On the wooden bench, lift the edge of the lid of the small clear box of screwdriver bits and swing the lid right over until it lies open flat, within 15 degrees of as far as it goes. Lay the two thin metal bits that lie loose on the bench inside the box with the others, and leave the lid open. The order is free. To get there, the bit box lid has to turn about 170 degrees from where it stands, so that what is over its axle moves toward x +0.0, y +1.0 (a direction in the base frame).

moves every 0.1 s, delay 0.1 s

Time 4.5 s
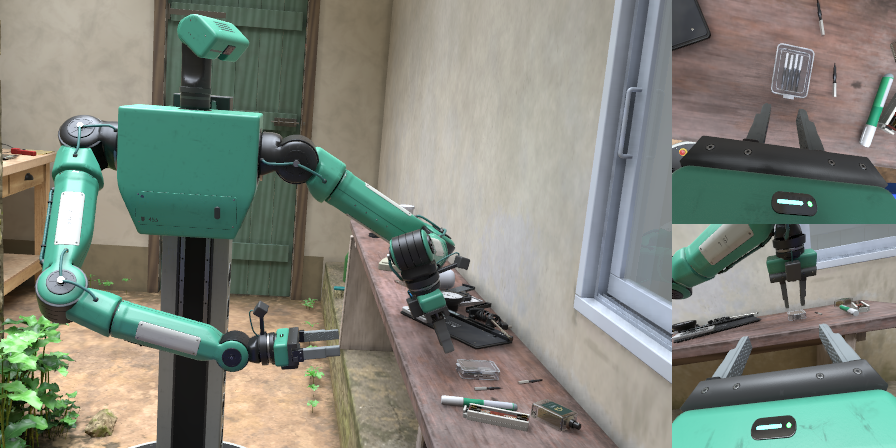C510 R512626603599484502502500400094e368611605 L567624596542591502505500400036e567590684

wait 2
R498498502 L499498501
L499498502
R499498502
L499498501
hold
L499499501
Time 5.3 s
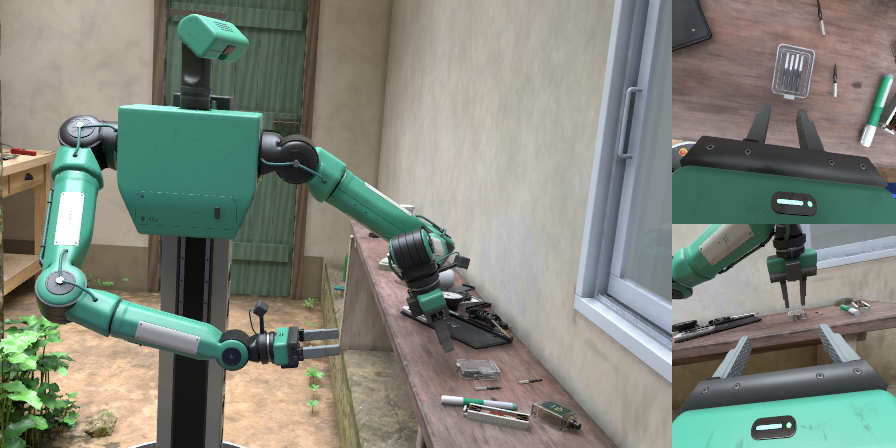C510 R512625604599484502502500400094e367611605 L567624597542591502505500400036e567590684

L500503500e502496499
L501507499500500500497e504493499
L503513498e506489499
L504518498e506488499
L505517498e507486499
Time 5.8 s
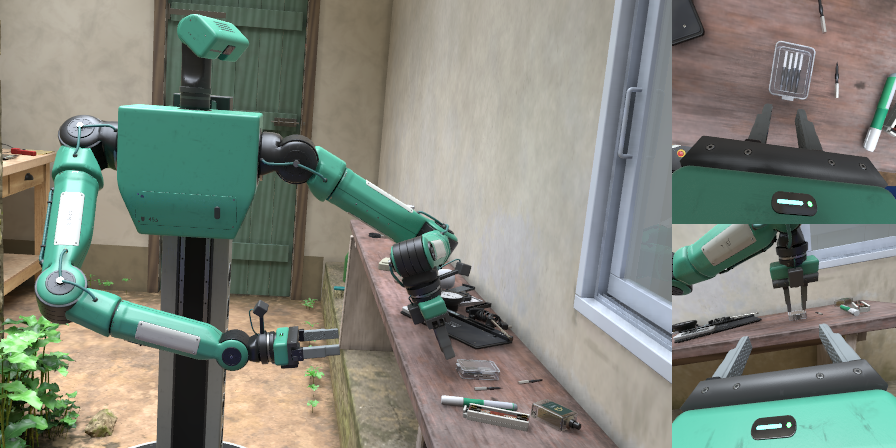C510 R512625604599484502502500400094e367611605 L569628596542591503505501400033e568587684

L506514499499500500495e507485498
L506508500e505490499
L505504501500500500500e502496500
hold
hold
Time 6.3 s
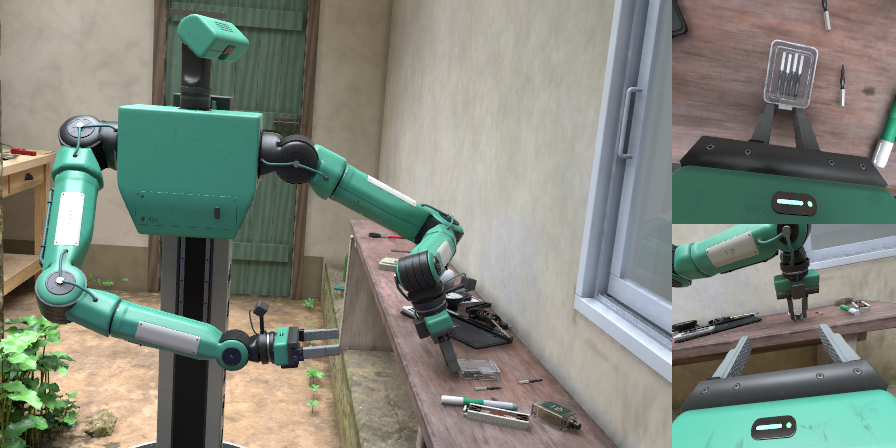C510 R512625604599484502502500400094e367611605 L572634595542591503505500400028e571581684

hold
L499499501500500500472
hold
hold
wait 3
R501499501 L498494501e502495498
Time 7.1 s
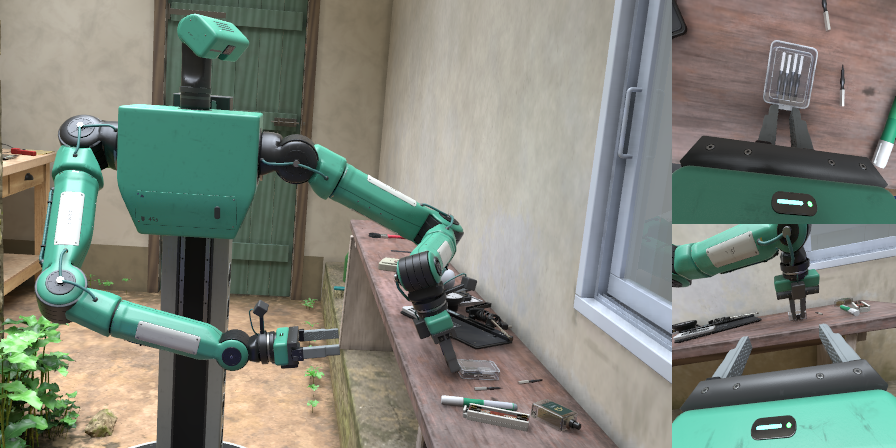C510 R512625604599484502502500400094e367611605 L572634595542591503505501400017e571581684

R504498501 L495488501e506487497
R507498501 L491480502e509479496
R508499501 L486475504e507482496
R508498501 L475477506e506484494
R508498502 L464485508500501500500e503491492
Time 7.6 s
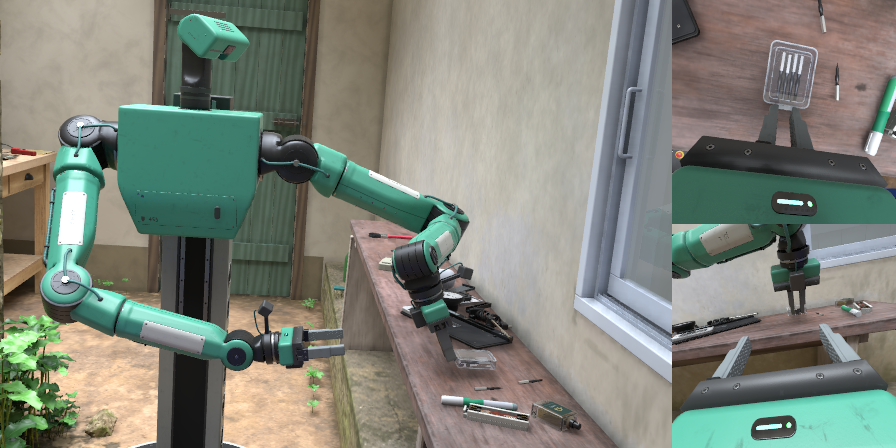C510 R515625604599484502502500400094e370610605 L569627595542591502505500400017e574574683

R508499501 L458491509e501497489
R508499501 L454495509e500500486
R508498501 L454497510500501500500e500500483
R508498501 L454497510e499502481
R508498501 L453497510e497505477
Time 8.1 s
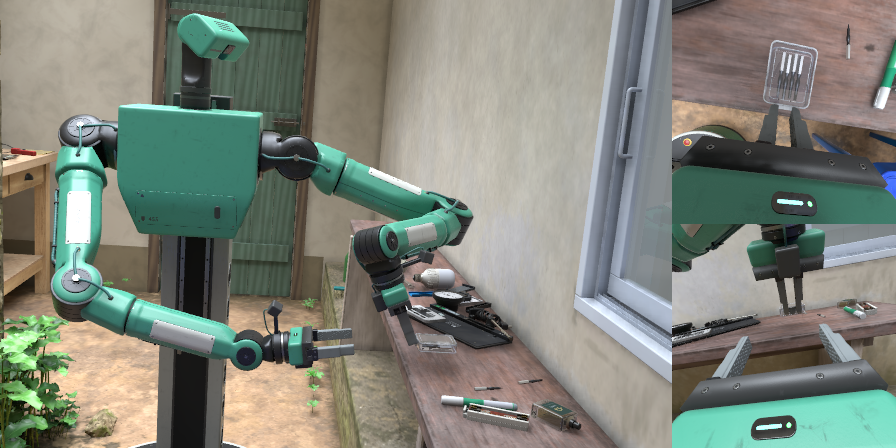C510 R520625604599484502502500400094e375610606 L547623600543590501503500400017e575571676

R508498501 L454496509500501501500e495507475
R507499501 L457497508e493509473
R506499501 L460499505e492511472
R503498501 L464500502e490511471
L469501501e491505472
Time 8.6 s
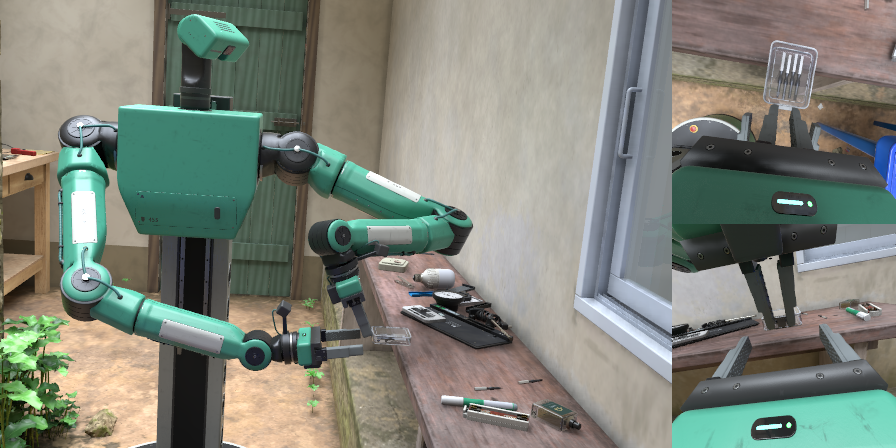C510 R524625604599484502502500400094e380609606 L525622604542591501502500400017e572575663

L477501501e494500478
L485500501e496497484
L492500501e498498491
Le499498496
hold
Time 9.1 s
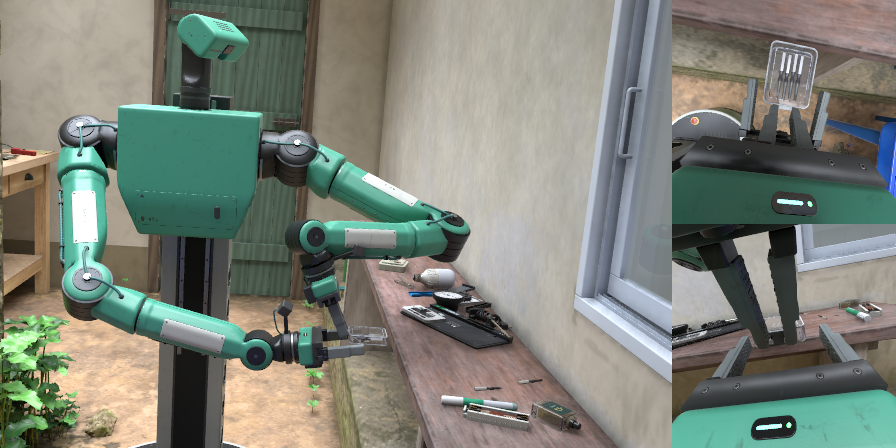C510 R524624604599484502502500400094e380609607 L514623604542591501502500400017e569576653

hold
R499498503500500500480
R499497504500499500460
R499498503500499500460
R499498502500500500460
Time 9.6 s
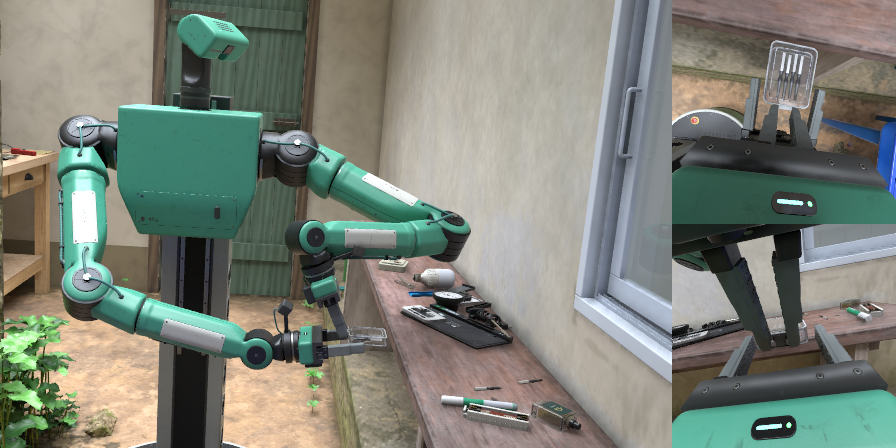C510 R524624605599484502502500400071e380609606 L514623604542591501502500400017e569575653

R500499501500500500490
R500498501500500500490 L499498501500500499500
R499499501500500500490
R499499501
hold
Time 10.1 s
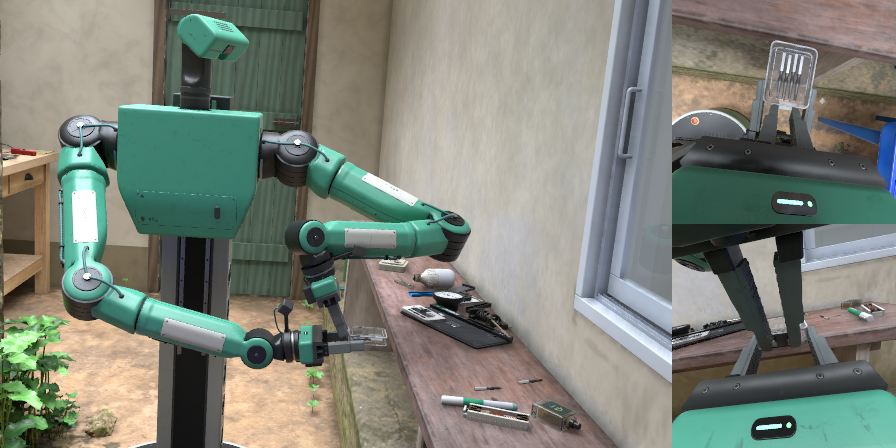C510 R524624605599484502502500400060e380609606 L514623604542591501502500400017e569576653

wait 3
L499494501500500500500
L500489501
L503480501500500501500e506484500
L506470501500500501500e510477502
L513464501500500501500
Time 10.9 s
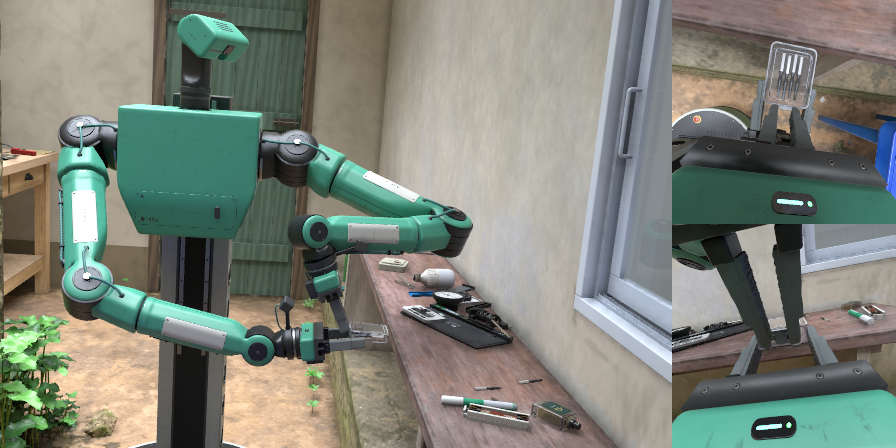C510 R525623605599485502502501400060e380609606 L515618604540592501502500400018e570573654

L518469501
L524474501500500501500
L528479502
L531484502499500501500
L533490502
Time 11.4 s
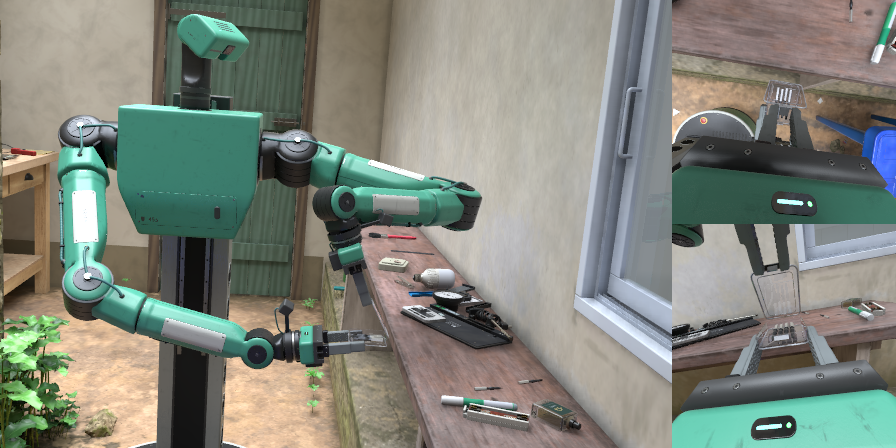C510 R525624605599485502503501400060e380609606 L527604604537593501502500400017e576559662

L534496502500500501500
L532501502500500501500
L525504501500500501500
L516504501500500500510
L508502501500500500507
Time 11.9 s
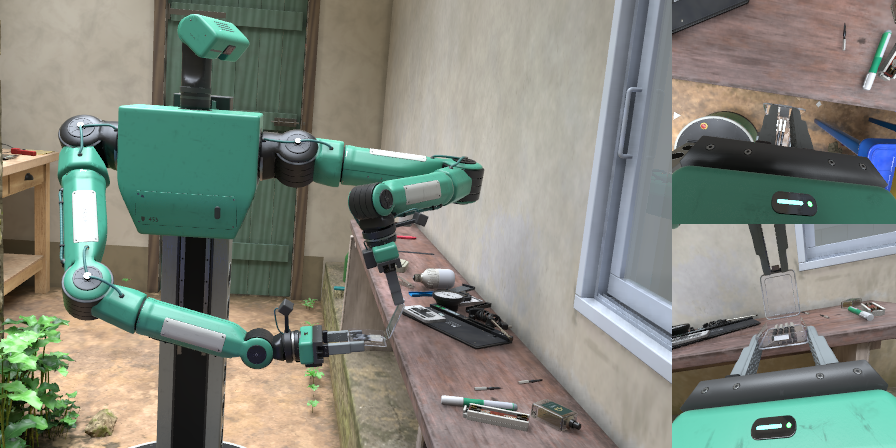C510 R525624605599485502502501400060e380609606 L543604604534594501502500400018e580545678

hold
hold
L499500501500500499506
L501504501
L503508501
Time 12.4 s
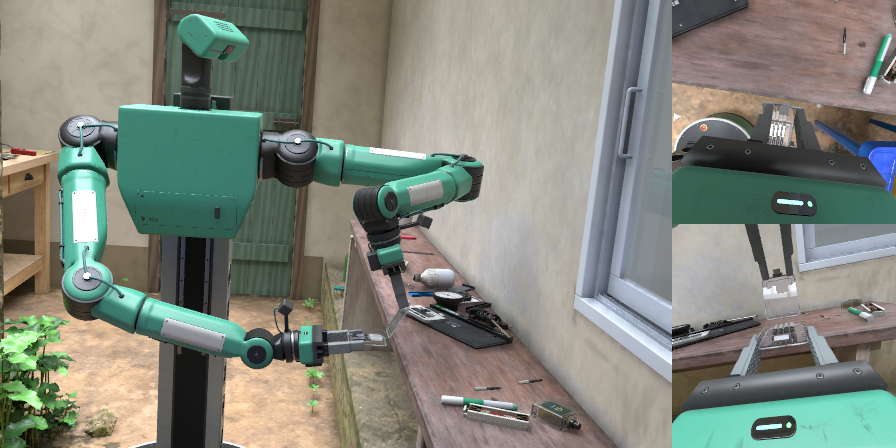C510 R524624605599485502502500400060e380609606 L544605604534594501502501400030e580544678

L509514501
L513518501
L514520502
L512520501
L508517501
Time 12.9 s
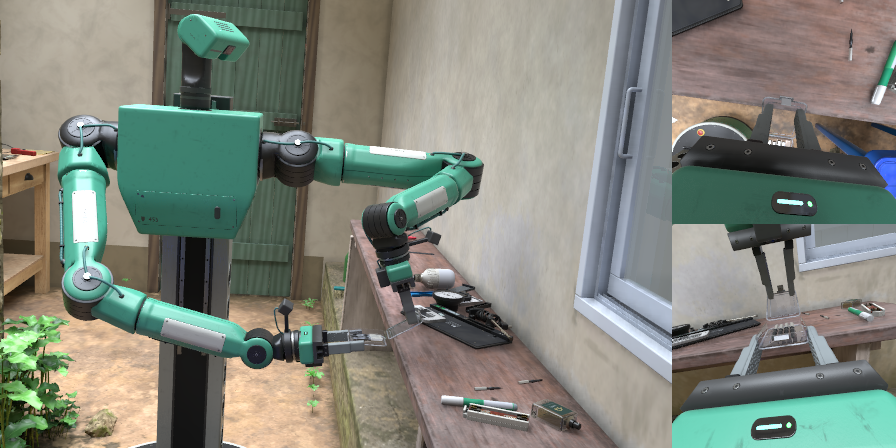C510 R524624605599485502502500400060e380609606 L550614605535594501502501400030e580543680

L504512501
L501505501
hold
hold
L496496501499500500525
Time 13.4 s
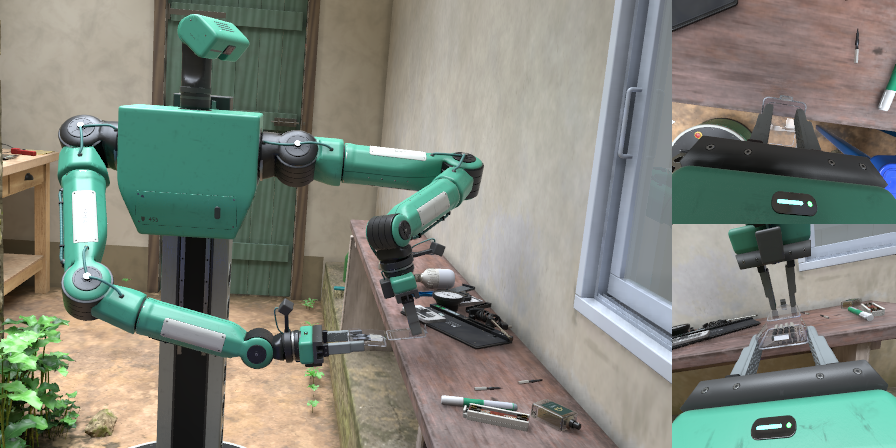C510 R525624605599485502502501400060e380609606 L552619605535594501502501400030e580543680

L491494501499500500540
L484494500500500499540
L478496500500500498524
L475498500500500498500
L475499500500500498504
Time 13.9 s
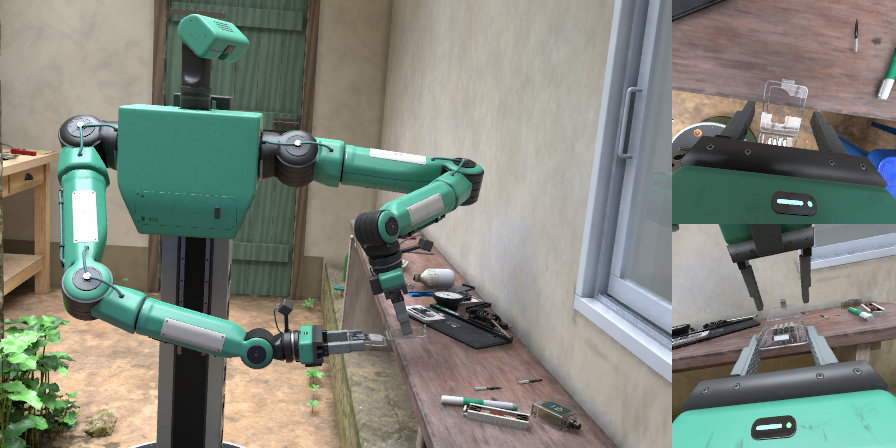C510 R524624605599484502502501400060e380609606 L543617604536593500502500400077e580548676

L475500500500500497500
L476501500500500497500
L478504500501500497500
L481506501
L487509501500500499500
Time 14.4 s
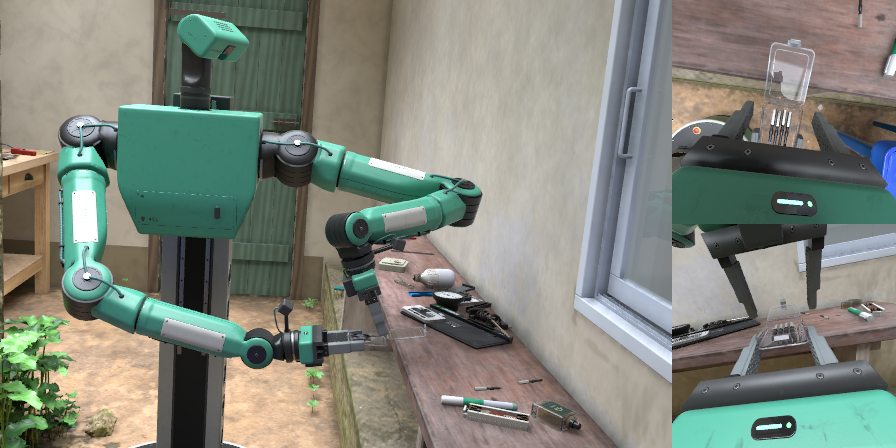C510 R524624605599485502502500400060e380609606 L533618604540591501502501400081e578558668

L493511501500500499495
L496511501500500500500
L498509501e500499498
L499505501e500498499
hold
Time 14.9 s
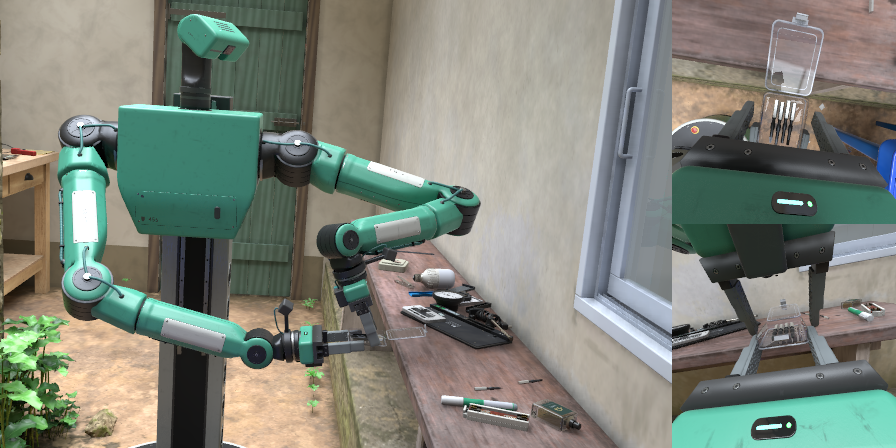C510 R524624605599485502502500400060e380609606 L530624604541591501502500400076e576562665

hold
L499498501500500500494
hold
L499499500500500500494
hold
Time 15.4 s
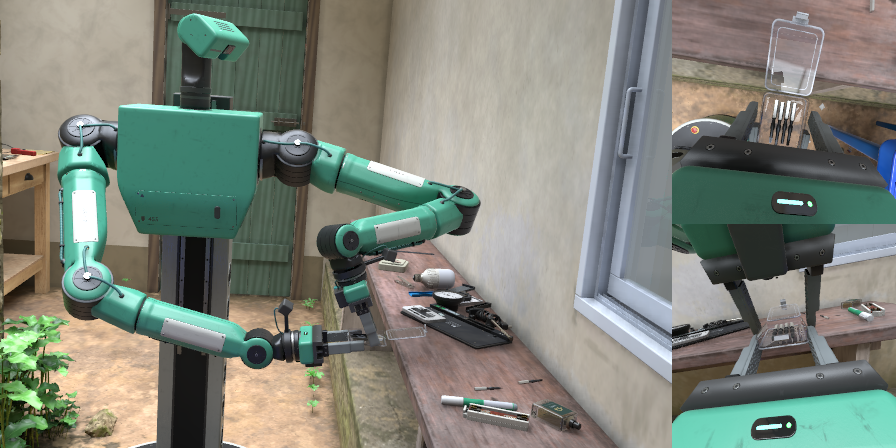C510 R524624605599485502502500400060e380609606 L530624604541591501502501400064e576562665

L499499501499500500494
hold
L499498501500500500494
hold
hold
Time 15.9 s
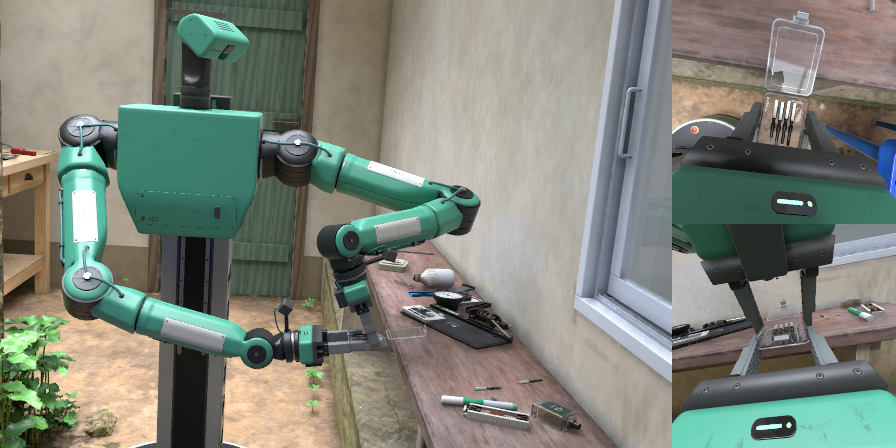C510 R524624605599485502502500400060e380609606 L530624604541591501502501400061e576562665

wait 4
L498498500
hold
hold
hold
R499499501500500500521
hold
